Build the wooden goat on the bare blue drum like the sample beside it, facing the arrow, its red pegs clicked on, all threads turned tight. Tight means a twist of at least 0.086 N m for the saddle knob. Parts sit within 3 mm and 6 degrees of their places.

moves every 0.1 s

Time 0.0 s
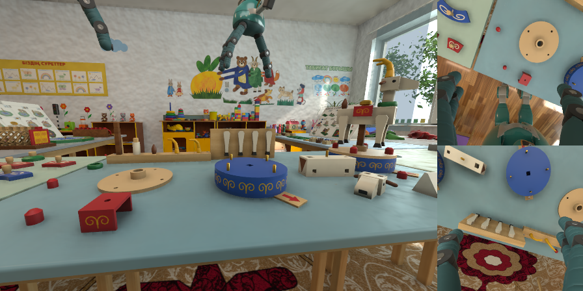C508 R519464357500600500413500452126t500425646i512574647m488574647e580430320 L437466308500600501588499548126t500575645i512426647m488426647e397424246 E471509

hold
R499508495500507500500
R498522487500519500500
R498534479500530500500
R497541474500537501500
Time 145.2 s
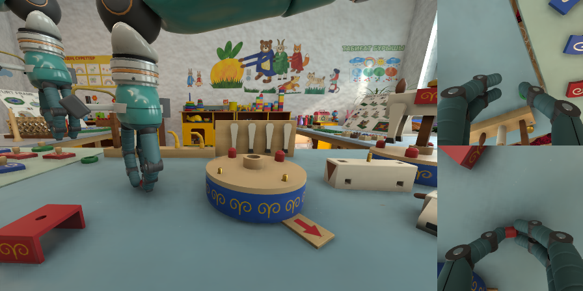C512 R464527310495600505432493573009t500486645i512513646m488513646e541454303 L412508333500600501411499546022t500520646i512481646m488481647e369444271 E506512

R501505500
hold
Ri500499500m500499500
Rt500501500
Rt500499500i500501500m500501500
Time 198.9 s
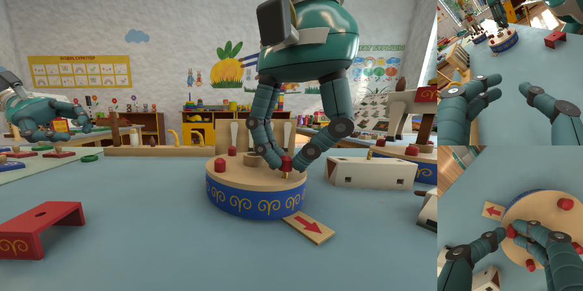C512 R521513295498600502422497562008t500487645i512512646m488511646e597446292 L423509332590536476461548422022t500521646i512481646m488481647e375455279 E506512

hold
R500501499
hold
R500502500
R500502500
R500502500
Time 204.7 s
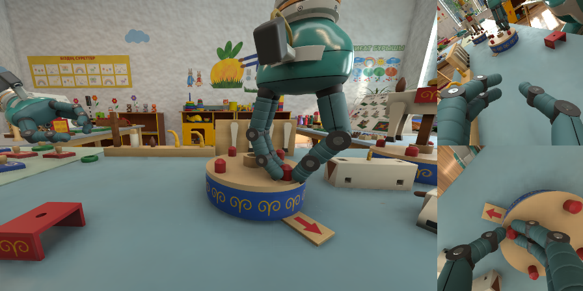C512 R521516295499600500422499563008t500486645i512510646m488512646e596447293 L423509332590536476461548422022t500521646i512481646m488481647e375455279 E506512

Rt500496500i500505500m500505500
R500501500t500494500i500510501m500508501
Ri500511501m500509501
R500501500t500497500i500510501m500509501
Ri500508501m500507501
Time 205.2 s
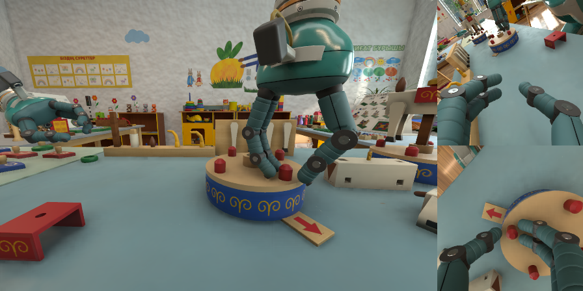C512 R521516295499600500422499563022t500480645i512519646m488520646e596447293 L423509332590536476461548422022t500521646i512481646m488481647e375455279 E506512

R500501500i500506501m500506501
R500500500
R500498500i500503501
R500489500m500502501
R500479500i500497500m500496500
R505475502i500496500m500495500
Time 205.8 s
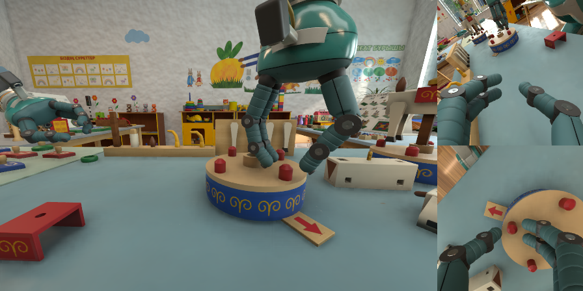C512 R521511294499600500422499563026t500480645i512523647m488524647e597445292 L423509332590536476461548422022t500521646i512481646m488481647e375455279 E506512

R511475505i500496500
R514479506m500497500
R514484506
R508491504i500499500
hold
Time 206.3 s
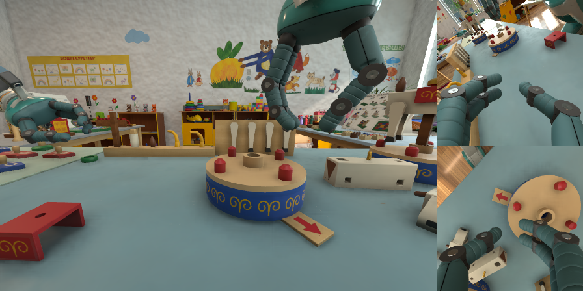C512 R527501297499600500422499563022t500480645i512520647m488519647e602441287 L423509332590536476461548422022t500521646i512481646m488481647e375455279 E506512

hold
hold
R500498500 L500498500
R500492500e500503503 L500492500e498499496
R500485500501500500500e500503504 L500484500e496494494
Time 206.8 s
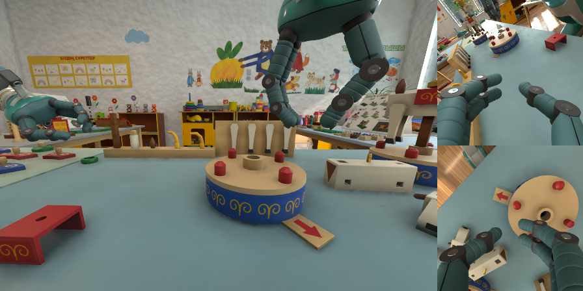C512 R523499297499600500422499563022t500480645i512519647m488519647e598442287 L419506332590535476460548422022t500521646i512481646m488481647e370455278 E506512

R500479500e499497503 L500478500501500500500e496488494
R500474500e498492502 L500473500e497485494
R500472500e498489501 L500471500e498484495
R500474500e498487499 L500474500e499483496
R500480500e498488499 L500480500e499486497
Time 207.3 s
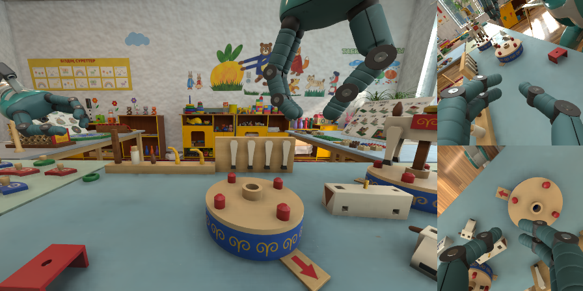C512 R527497299499600501423499564022t500480645i512519647m488519647e601450288 L424505336590535475460549422022t500521646i512481646m488481647e372460279 E506512

R500481499500500499500e498487499 L500481501e500487498
R500481500e498486498 L500481501e500486498
R500484500e499489498 L500483500e500487498
R500485500e499490497 L500485500e500489498
R500485500e499489496 L500485500e501489498
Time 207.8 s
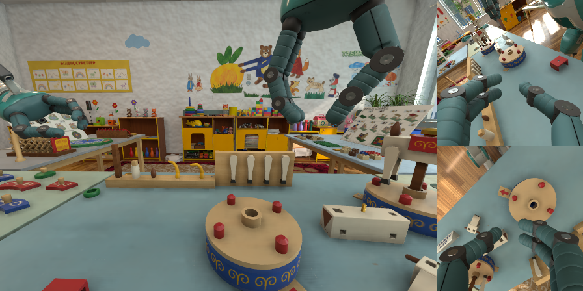C512 R526503292500600501422499563022t500480645i512519647m488519647e599459282 L421510328591535476461549422022t500521646i512481646m488481647e371469270 E506512

R500488500e499491495 L500489500500500501500e502490499
R500497500499500500500e499501498 L500498500499500501500e501499500
Re500506501 L500503500e500504500
hold
hold
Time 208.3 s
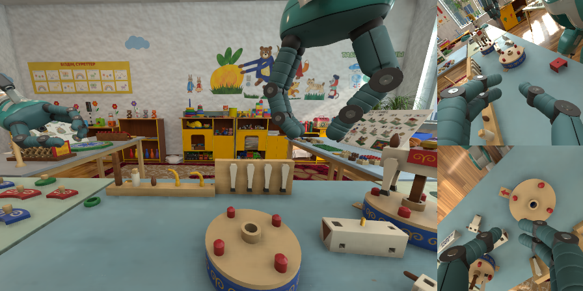C512 R523500291500600500422500562022t500480645i512519647m488519647e596457281 L419508326591536477461548421022t500521646i512481646m488481647e370466267 E506512

R500498500
hold
L500500500 B499502499
B498506496
B497510493
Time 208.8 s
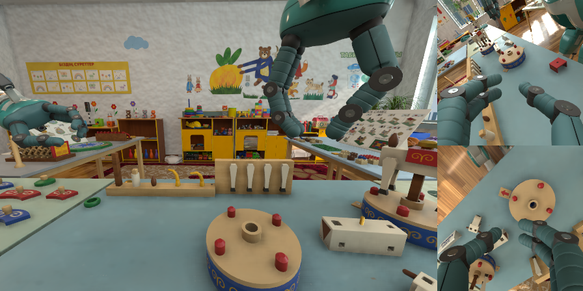C511 R526502295500600500422500563022t500480645i512519647m488519647e599459285 L421510330590536477461548421022t500521646i512481646m488481647e372468271 E506512

B495515490
B494521487
B493525484
B491528482
B490531480
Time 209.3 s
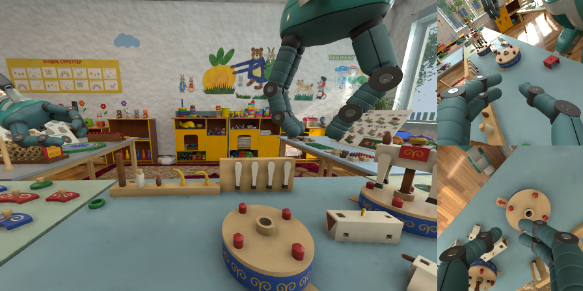C512 R526500290500600500423500564022t500480645i512519647m488519647e600457279 L422508326590536475460548422022t500521646i512481646m488481647e373466268 E506512

B490533478
B490535477
B489536477
B489536477
B489535477
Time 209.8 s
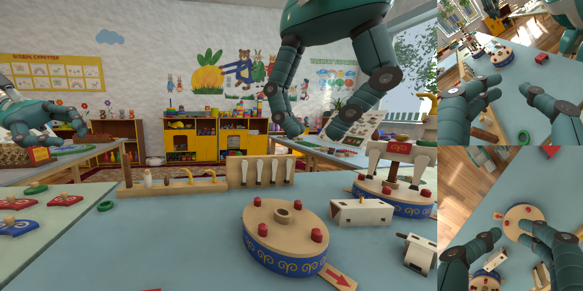C512 R526502294500600500422500563022t500480645i512519647m488519647e600459284 L422510329590536476460548422022t500521646i512481646m488481647e373468271 E506512

B490534477
B490533479
B491530481
B492527483
B493523485
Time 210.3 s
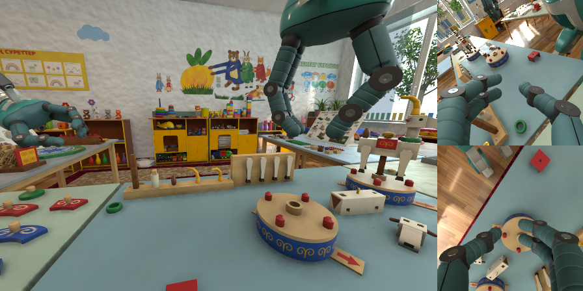C512 R525501295500600500423500564022t500480645i512519647m488519647e598457283 L421508332590536475459548422022t500521646i512481646m488481647e371466274 E506512

B494519487
B496514490
B497509494
B498504497
hold
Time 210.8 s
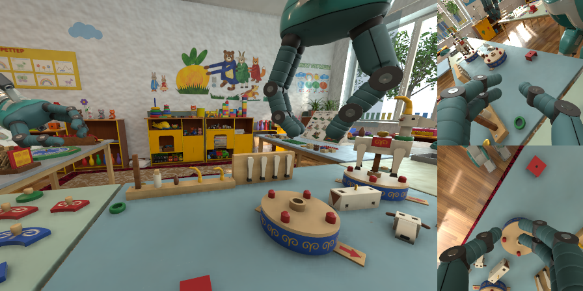C512 R526501297500600500423500563022t500480645i512519647m488519647e599457285 L422509332590536476460548422022t500521646i512481646m488481647e372467274 E506512

hold
hold
hold
hold
hold
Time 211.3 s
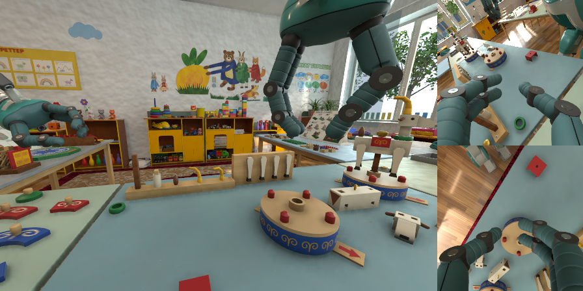C512 R526501297500600500423500563022t500480645i512519647m488519647e599457285 L422508332590536476460548422022t500521646i512481646m488481647e372467274 E506512

R512506509500508500500t500498500i500502500m500502500 L503501505508507503500t500501500i500499501m500498500
R524512519500517500500t500490500i500510500m500510500 L507502511516514506500t500502500i500498501
R535517527500523500500t500486500i500514500m500514500 L511502517522520508500m500498500
R542520532500527500500 L512502519526524509500
R544521534500530500500 L512503519527526509500i500499500
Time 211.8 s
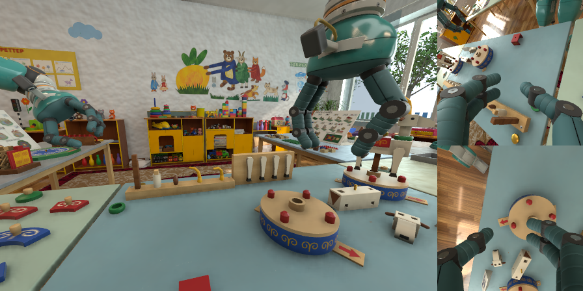C512 R543509310500600499453500588047t500467646i512532647m488531647e609461279 L426510339574557465433563461026t500522646i512479647m488479647e380467284 E506512

R544521534501530500500 L512503518527528509500
R544521535501530500500 L512503518526529508500
R544521535500530500500 L512503517525529508500
R544521534500530500500 L512503517524530508500
R543521533501530499500 L512503516524531508500
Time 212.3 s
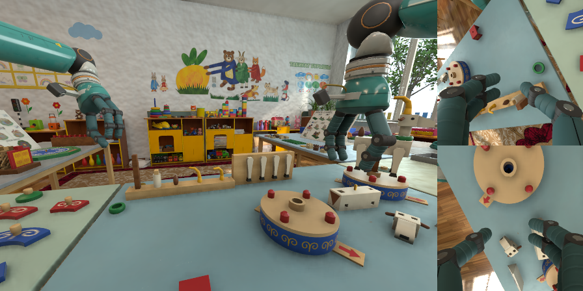C512 R568521329499600499509501600050t500466645i512533647m488533647e616466272 L433512349543584467422553534026t500523646i512479647m488479647e391464294 E506512

R542521533501529499500e501505499 L512504515523531508500
R539519531501527500500 L511504515522532509500
R531515526501522500500 L510505515521532510500
R523511518501516499500 L510506514519532510500e507490503
R512505509501508499500 L510506513518531510500e506493504
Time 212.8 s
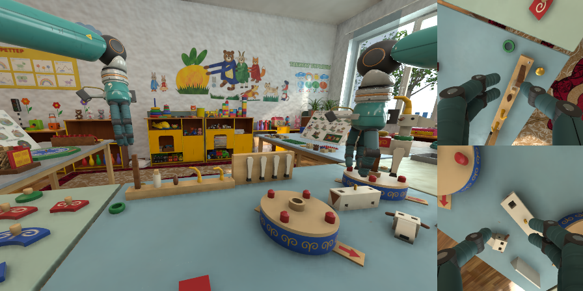C512 R585529343500600500549500587050t500466645i512533647m488533647e615470273 L438515358511599488455516588026t500523646i512479647m488479647e397460298 E506512

R503501503 L509506511516529509500e503497502
L506513507511520507500
L503518504506510504500
L501514502
R500500500 L500505500
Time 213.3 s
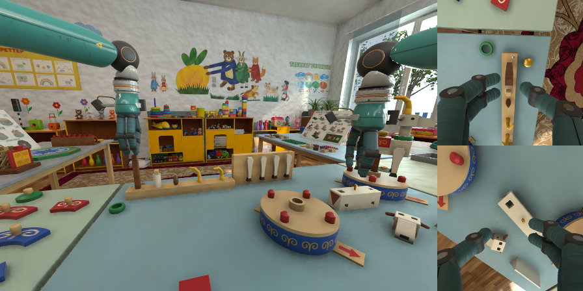C512 R585529343500600500549500587050t500466645i512533647m488533647e615470274 L440522361500600501479499598026t500523646i512479647m488479647e398461298 E506512

hold
hold
L500508500
L500516500500499500500
L500519499
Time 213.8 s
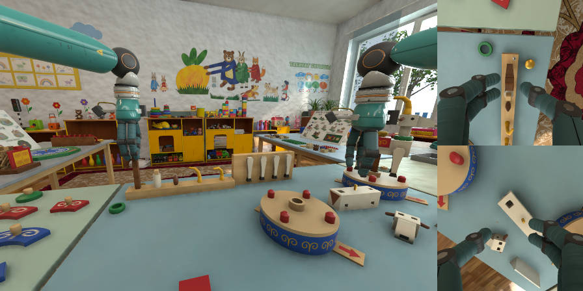C512 R585529343500600500549500587050t500466645i512533647m488533647e615470274 L440526361500600501478500598026t500523646i512479647m488479647e397463299 E506512

L500518499500499500500
L500518500
L500516500
L500516500
L500516500t500498499i500501499m500501499
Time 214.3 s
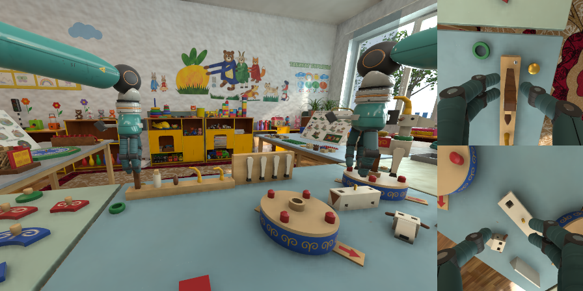C512 R585529343500600500549500587050t500466645i512533647m488533647e615470274 L440536361500600500477500597026t500523646i512479647m488479647e398467299 E506512

L500516500i500502500m500502500
L500515500t500495500i500505500m500504500
L500509500m500504500
Lt500496500i500505500m500505500
Lt500495500i500506500m500505500
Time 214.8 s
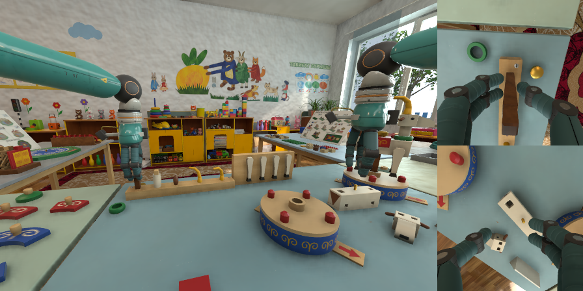C512 R585529343500600500549500587050t500466645i512533647m488533647e615470274 L440541361500600501477500597016t500517646i512484647m488484647e398470299 E506512

Lm500505500
Lt500496499i500503499m500502499
Lt500498500i500502500m500502500
Lt500497499i500503499m500502499
L500499500t500495498i500505498m500504499
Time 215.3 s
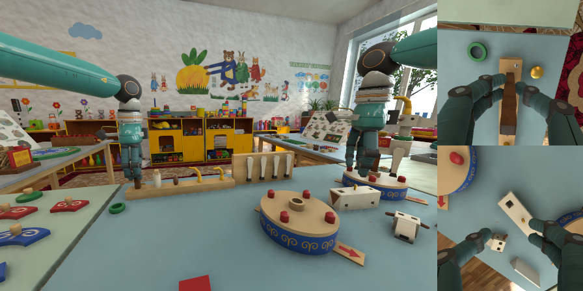C512 R585529343500600500549500587050t500466645i512533647m488533647e615470274 L440541361500600501477500597010t500514646i512487647m488487646e398470299 E506512

L500493500
L500486500t500494498m500504499
L500484500t500495498i500504499
L502484498
L512482491500498500500
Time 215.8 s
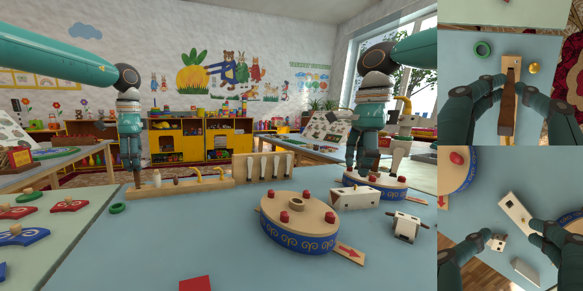C512 R585529343500600500549500587050t500466645i512533647m488533647e615470274 L441533360500600501477499597008t500513645i512488647m488487646e397467299 E506512

L525479481500495500500
L537480471500493500500
L545484465499492500500e506489503
L550487464499492500500e513490507
L553489466500492500500
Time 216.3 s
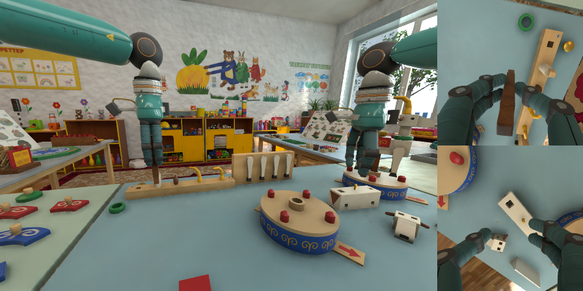C513 R585534340500600500549500587050t500466645i512533647m488533647e615475271 L464529340500600501464499593008t500513645i512488647m488487646e400466298 E506512

R500500500 L556492471500491500500
L558496475499491500500
L559498478499491499500
L560499481500491499500
L561499485500491500500
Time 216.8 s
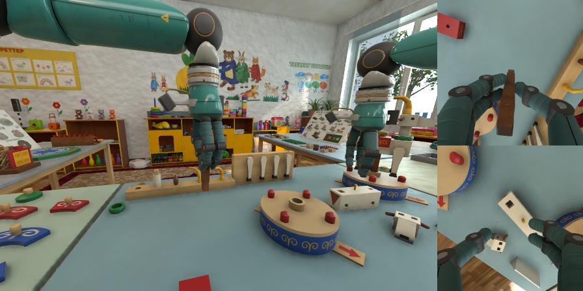C513 R585534340500600500549500587050t500466645i512533647m488533647e615475271 L497527327500600501448500586008t500513645i512488647m488487646e421466306 E506512

L562500488500491500500
L563500492500491500500e559499504
L563500497500492499500e560497499
L563500501500492499500e562500494
L559502502500492500500
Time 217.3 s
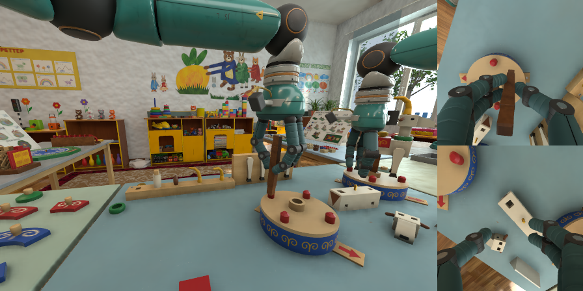C512 R585530343500600500549500587050t500466645i512533647m488533647e615470274 L532522327500600500435500576008t500513645i512488647m488487646e455462310 E506512

L546505503501494500500
L530509503501496499500
L514507502
L503503501
hold
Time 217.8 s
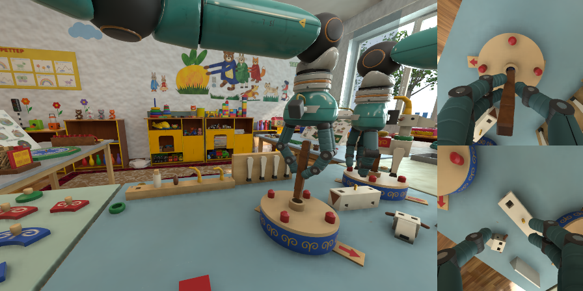C513 R585534340500600500549500587050t500466645i512533647m488533647e615475271 L542530325500600500431500573008t500513645i512488647m488487646e471469303 E506512

hold
L499502501499500498500
L498503502497500496500
L498502502
L499502501499500499500
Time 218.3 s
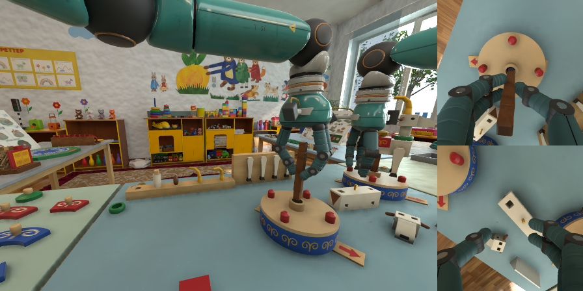C513 R585534340500600500549500587050t500466645i512533647m488533647e615475271 L542531326504600498431505573008t500513645i512488647m488487646e468470304 E506512

L501506500
L501511500
L500513500
L499513500
L500513500
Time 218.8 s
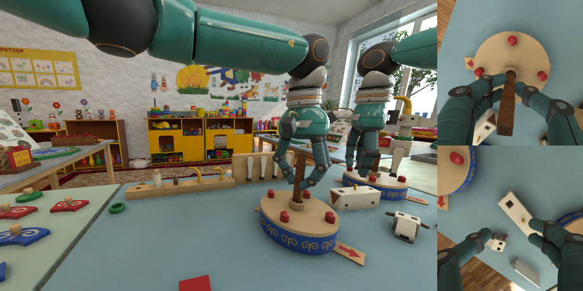C513 R585534340500600500549500587050t500466645i512533647m488533647e615475271 L542537326504600497431505573008t500513645i512488647m488487646e468473304 E506512

L500513500
L500513500
L500512500
L500508500
hold
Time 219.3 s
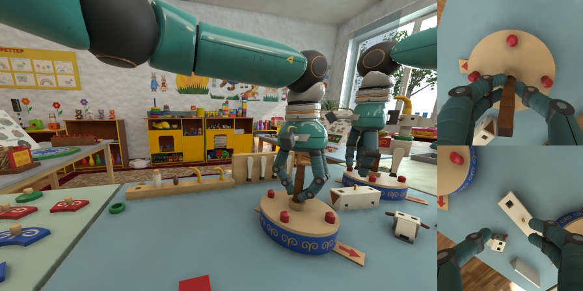C513 R585534340500600500549500587050t500466645i512533647m488533647e615475271 L542542326504600497431505573008t500513645i512488647m488487646e469476303 E506512

hold
R503508503500489500500 Lt500497499
R506516506500477500500 Lt500499500i500501500m500501500
R509522508500469500500 Lt500501500i500499500m500499500
R510523509500465500500 L500499500t500502500i500498500m500498500
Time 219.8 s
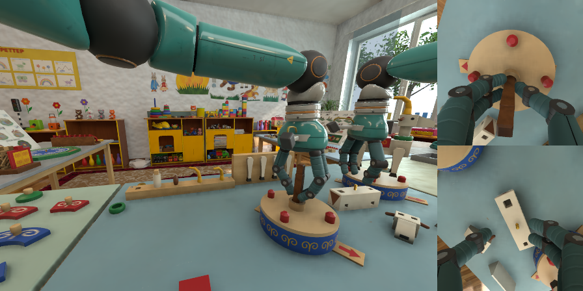C512 R588537346500600500514500599050t500466645i512533647m488533647e614473275 L543538328504600497431505573010t500514645i512487647m488487647e469472306 E506512

R509520507500470500500 L500488500t500503500i500496500m500496500
R506515505500478500500 L500476500t500504500i500495500m500495500
R503508503500487500500 L500470500t500506500i500493500m500494500
L500470500m500495500
R500500500 L500471500t500504500
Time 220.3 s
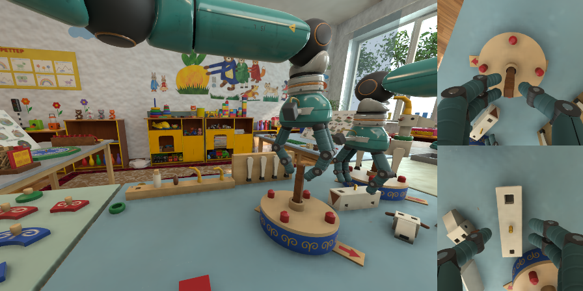C512 R590542348500600500485500599050t500466645i512533647m488533647e612477276 L543524328504600498431505573023t500521645i512480647m488480647e468465306 E506512

L498474501500501501500
L488479504500508501500
L477484509500517500500
L464491514500527500500
L455497516501534501500
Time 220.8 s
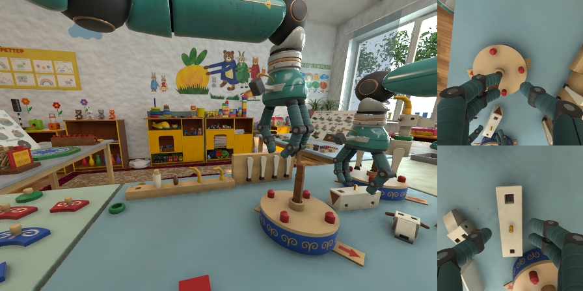C512 R590542347500600500486500599050t500466645i512533647m488533647e612477276 L530515333503600497457504590026t500522645i512479647m488479647e460460308 E506512

L452500517501536501500
L452502517501537501500
L454508517501537500500
L457514516501537500500
L461521514501536500500
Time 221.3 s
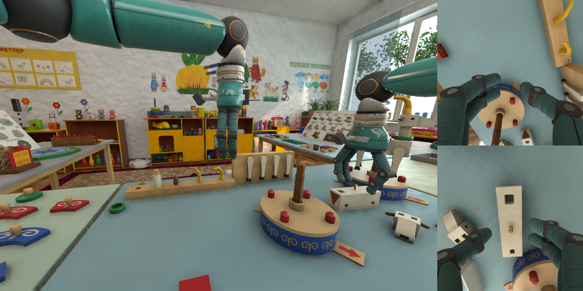C513 R590547345500600500486500599050t500466645i512533647m488533647e612481273 L504524340501600499526501597026t500522645i512479647m488479647e438467308 E506512

L466525512501533500500
L473523509501527500500
L481518507501520500500
L490510504501510500500
L498503501500503500500
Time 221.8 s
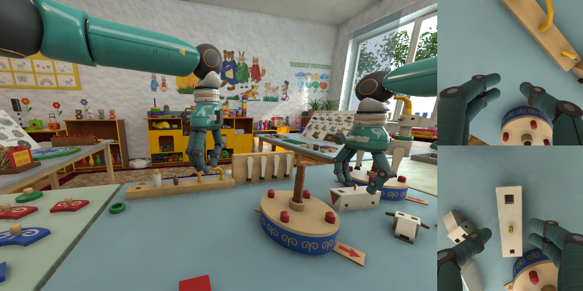C513 R590547345500600500486500599050t500466645i512533647m488533647e612481273 L494534344501600501559499581026t500522645i512479647m488479647e427472308 E506512

L500500500
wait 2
Lt500508503i500492502m500492502
Lt500521505i500475505m500475505
Lt500542503i500460503m500463503
Lt500542499i500459499m500456498
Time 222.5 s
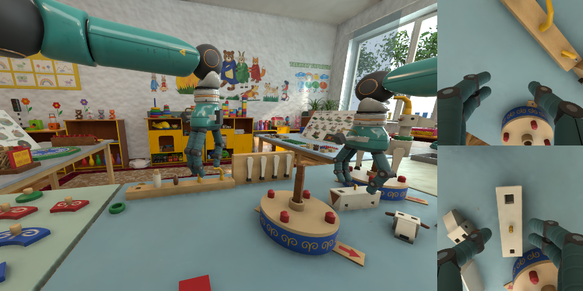C512 R590542347500600500486500599050t500466645i512533647m488533647e612477276 L494529346501600500559499581066t500542650i512458652m488458651e427467310 E506512

Lt500534495i500468495m500468495
Lt500518495
hold
Lm500497499
R500501500 L499500501500499500500t500496500i500503500m500504500
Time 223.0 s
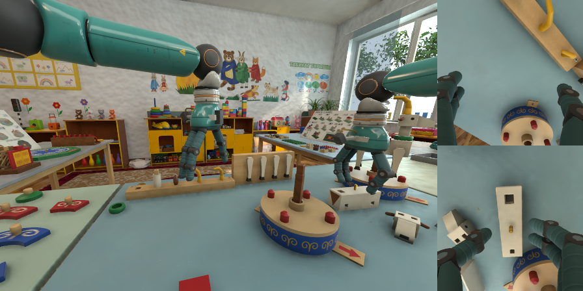C512 R590542347500600500486500599050t500466645i512533647m488533647e612477276 L494529346501600500559499581126t500575646i512426647m488427647e428467310 E506512

R500507500 L495500509500490500500t500488500i500512500m500512500
R500513500 L490501517500481500500t500488500
R500515500e498503501 L487502520500476500500t500490499i500510499m500511499
R500514500i500499500 L486501521500475500500t500493499i500509499m500511499
R499512501t500505499i500496499m500496499 L485501522501474500500t500494500i500510500m500511500
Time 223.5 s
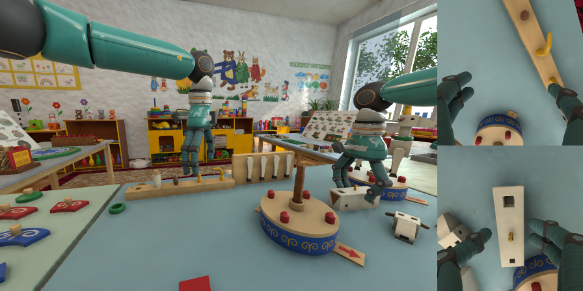C512 R590548348500600500486500599050t500466645i512533647m488533647e611479276 L489530355501600500529500596101t500561645i512441647m488443646e428468310 E506512

R500513500t500503500i500496500m500496500 L485501521500474500500t500494500i500511500m500512500
R500508500t500505500i500495500m500495500 L484501520500474500500t500494500i500512500m500513496
Rt500504500i500495500m500496500 L483501519500473500500t500492500i500511496m500512492
Rt500504500i500495500m500495500 L481500517500473501500t500492500i500511491m500514486
Rt500504500i500495500m500495500 L480500516500473501500t500491500i500513485m500512488
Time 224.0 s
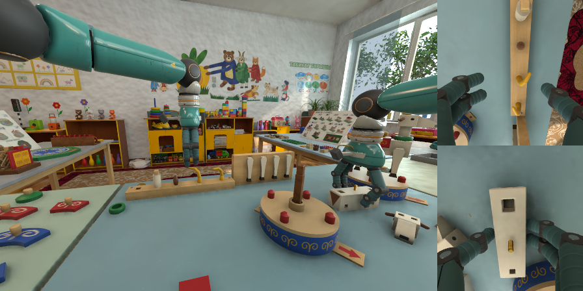C512 R590552348500600500486500599038t500472645i512527647m488527646e611481276 L479530366501600500478500597072t500551646i512459643m488463639e428468310 E506512

Rt500504499i500497499m500497499 L478500514501474500500t500491496i500512487m500511492
R501498500t500516496i500488497m500488497 L477501513501474500500t500491492i500511492m500503497
R500489500t500522492i500483495m500483495 L476500512500474500500t500491488i500503497m500503499
R499478500500499500500i500484495m500484495 L476501510500474500500t500488487i500504499m500503499
R495470498500490500500t500519494m500485496 L476503508500473500500t500490491i500503500
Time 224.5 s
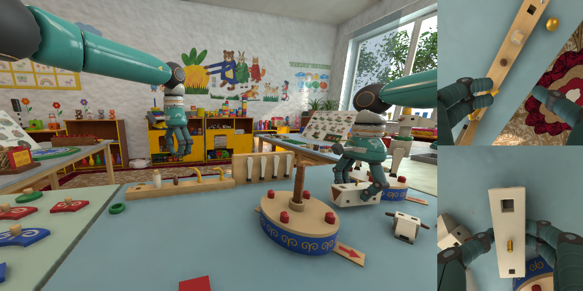C512 R590547347500600500485500599030t500476645i512523646m488524646e611478276 L466530373501600501433500574046t500535634i512472631m488472631e425468309 E506512

R489465496500480500500t500516495i500487497m500487497 L476505507500472500500t500492495
R485462494500470500500t500514495i500488497m500488497 L476507506500472500500t500499502i500502499m500502499
R481461493500463500500t500513496i500489497m500490497 L477510504500472500500t500497502i500507498m500508498
R480461492500460500500t500511497i500491498m500491498e501480500 L478513501500472500500t500499500i500501500m500501500
R478463491499459500500t500509497m500492498 L478514500500473500500t500497498i500499501m500499501
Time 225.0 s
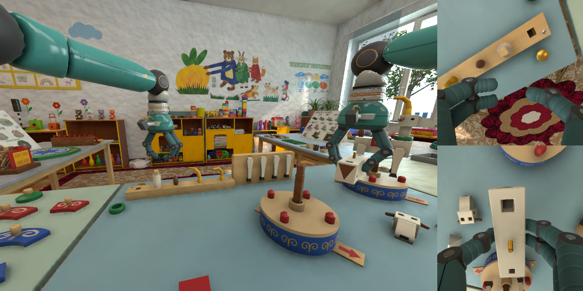C512 R582527344500600501433499574031t500476645i512524646m488524646e613469275 L453535375501600500404501528032t500528631i512478630m488478629e419471308 E506512

R475468490499459500500i500492498m500493498 L479515498500474500500i500497501
R471473489500459501500t500508498i500493498 L480516497500474500500
R467481487500459500500t500507498m500494498 L480516497500474500500
R464487485500460500500i500494498 L480516497500474500500
R460492485499460500500e490495508 L481517497500474500500
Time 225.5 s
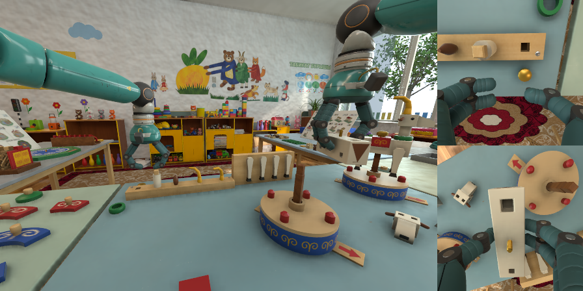C512 R565513337500600501400500505031t500475645i512524646m488524646e611464278 L442544374501600501402501478033t500526629i512475631m488475631e412475306 E506512

R459495484499459500500t500508498 L481517497500476500500
R459496484500460500500t500509497i500493498 L487520498500483500500
R461497484500462500500m500493498 L493522499500491500500
R470502488499470500500t500510497 L498515500
R480507492499481501500i500492498 L499505500500499500500
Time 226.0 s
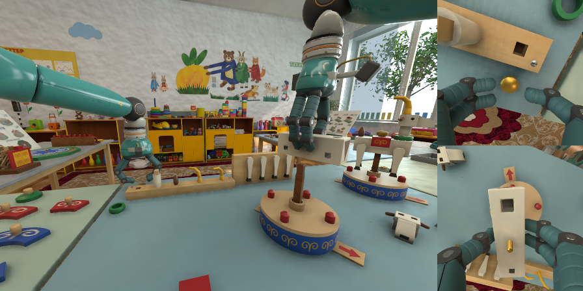C512 R544512329500600500422500438031t500475645i512524646m488524646e603464284 L436554373501600500412501453033t500526629i512475631m488475631e410479304 E506512

R491507496500491501500m500492498 L500500500
R497503499
R500500500500500500500
hold
hold
R500502500
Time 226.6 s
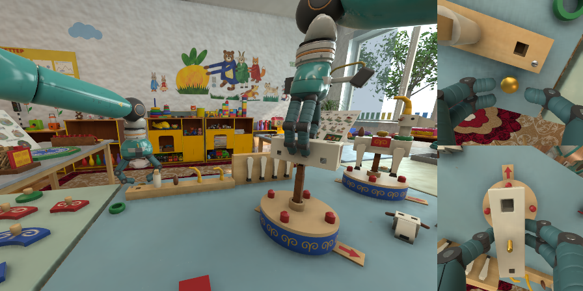C512 R541514328499600500427500432031t500475645i512524646m488524646e602465284 L436554373501600500412501453033t500526629i512475631m488475631e410479304 E506512

R500503500500500501500
R499503499
hold
R500503500
R500507500
